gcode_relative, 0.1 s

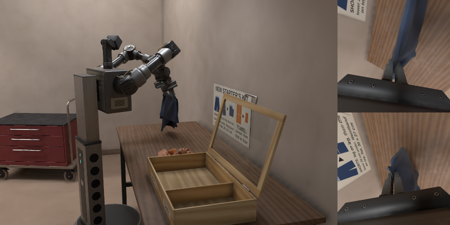R 538 -67 331, 37 -9 -93, -90 22 -38, 5. L 584 117 330, 36 -9 -93, -90 22 -37, 7. Base. Camera -738 -1957 717, 53 82 -22, 84 -55 -1

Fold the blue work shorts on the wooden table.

T1 G91 G1 X-8.3 Y-11.1 Z-10.9 A0.1 B-0.1 C-0.5 S6.8
T2 G91 G1 X-4.7 Y-11.5 Z-10.9 A0.0 B0.1 C-0.9 S4.3
